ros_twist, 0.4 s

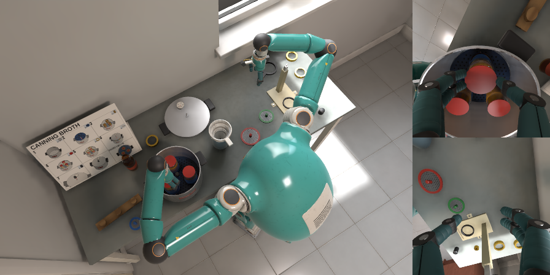R 383 -324 215, 0 0 -100, 81 -59 0, 69, tips 0 -44 145, 12 43 147, -12 43 147. L 372 322 135, 0 0 -100, 98 20 0, 51, tips 0 35 145, 12 -33 147, -12 -34 147. Base. Camera -45 428 1424, 30 -27 -92, -75 -66 -5

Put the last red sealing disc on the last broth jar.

right_twist: {linear: {x: 0.000, y: 0.000, z: 0.000}, angular: {x: 0.00, y: 0.00, z: 0.00}}
right_gripper: {position: 0.070}
right_thumb: {thumb_x: 0.000, thumb_y: 0.000, thumb_z: 0.000}
right_index: {index_x: 0.000, index_y: 0.000, index_z: 0.000}
right_middle: {middle_x: 0.000, middle_y: 0.000, middle_z: 0.000}
left_twist: {linear: {x: 0.000, y: -0.001, z: -0.045}, angular: {x: 0.00, y: 0.00, z: 0.00}}
left_gripper: {position: 0.036}
left_thumb: {thumb_x: 0.000, thumb_y: 0.000, thumb_z: 0.000}
left_index: {index_x: 0.000, index_y: 0.000, index_z: 0.000}
left_middle: {middle_x: 0.000, middle_y: 0.000, middle_z: 0.000}
cmd_vel: {linear: {x: 0.000, y: 0.000}, angular: {z: 0.000}}
